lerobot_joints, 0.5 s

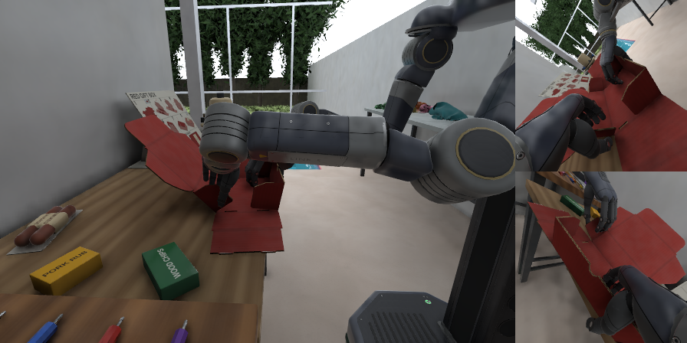R joints 3 22 -19 90 19 -67 -16, 547 -53 792, 12 7 -99, 84 53 13, 64, tips 15 7 125, 21 86 125, 5 87 125, -12 80 122, -28 81 110. L joints 26 56 -42 46 88 -76 -92, 636 137 839, 26 -28 -92, -6 95 -30, 34, tips 15 -22 125, 21 -71 125, 4 -71 126, -12 -72 122, -28 -74 109. Torso joints 526. Base. Camera 521 658 1064, 7 -95 -32, -100 -7 -1
{"right_j1.pos": 3.4, "right_j2.pos": 21.6, "right_j3.pos": -18.9, "right_j4.pos": 89.9, "right_j5.pos": 18.8, "right_j6.pos": -66.9, "right_j7.pos": -15.9, "right_grip.pos": 67, "right_thumb_x.pos": 15.1, "right_thumb_y.pos": 7.2, "right_thumb_z.pos": 124.6, "right_index_x.pos": 20.8, "right_index_y.pos": 85.6, "right_index_z.pos": 125.3, "right_middle_x.pos": 4.6, "right_middle_y.pos": 86.5, "right_middle_z.pos": 124.9, "right_ring_x.pos": -12.4, "right_ring_y.pos": 79.6, "right_ring_z.pos": 121.8, "right_little_x.pos": -27.8, "right_little_y.pos": 81.2, "right_little_z.pos": 109.5, "left_j1.pos": 26.3, "left_j2.pos": 56.2, "left_j3.pos": -42.2, "left_j4.pos": 46.1, "left_j5.pos": 87.7, "left_j6.pos": -75.6, "left_j7.pos": -92.3, "left_grip.pos": 35, "left_thumb_x.pos": 15.2, "left_thumb_y.pos": -22.3, "left_thumb_z.pos": 124.7, "left_index_x.pos": 21.5, "left_index_y.pos": -71.0, "left_index_z.pos": 125.4, "left_middle_x.pos": 4.0, "left_middle_y.pos": -71.5, "left_middle_z.pos": 125.5, "left_ring_x.pos": -12.4, "left_ring_y.pos": -71.7, "left_ring_z.pos": 121.9, "left_little_x.pos": -27.7, "left_little_y.pos": -73.9, "left_little_z.pos": 109.3, "t1.pos": 525.6, "forward.pos": 0.0, "left.pos": 0.0, "turn_left.pos": 0.0}

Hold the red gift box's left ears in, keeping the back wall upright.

{"right_j1.pos": 3.3, "right_j2.pos": 21.8, "right_j3.pos": -19.0, "right_j4.pos": 88.9, "right_j5.pos": 18.7, "right_j6.pos": -67.7, "right_j7.pos": -15.7, "right_grip.pos": 65, "right_thumb_x.pos": 15.2, "right_thumb_y.pos": 7.8, "right_thumb_z.pos": 124.7, "right_index_x.pos": 20.8, "right_index_y.pos": 85.6, "right_index_z.pos": 125.3, "right_middle_x.pos": 4.5, "right_middle_y.pos": 82.9, "right_middle_z.pos": 125.7, "right_ring_x.pos": -12.4, "right_ring_y.pos": 79.4, "right_ring_z.pos": 121.8, "right_little_x.pos": -27.8, "right_little_y.pos": 81.1, "right_little_z.pos": 109.5, "left_j1.pos": 25.3, "left_j2.pos": 56.1, "left_j3.pos": -42.2, "left_j4.pos": 46.3, "left_j5.pos": 87.4, "left_j6.pos": -74.7, "left_j7.pos": -91.5, "left_grip.pos": 14, "left_thumb_x.pos": 15.3, "left_thumb_y.pos": -33.1, "left_thumb_z.pos": 124.7, "left_index_x.pos": 21.5, "left_index_y.pos": -60.8, "left_index_z.pos": 125.4, "left_middle_x.pos": 4.0, "left_middle_y.pos": -60.0, "left_middle_z.pos": 125.6, "left_ring_x.pos": -12.4, "left_ring_y.pos": -59.5, "left_ring_z.pos": 121.9, "left_little_x.pos": -27.8, "left_little_y.pos": -63.7, "left_little_z.pos": 109.3, "t1.pos": 525.2, "forward.pos": 0.1, "left.pos": 0.0, "turn_left.pos": 0.0}
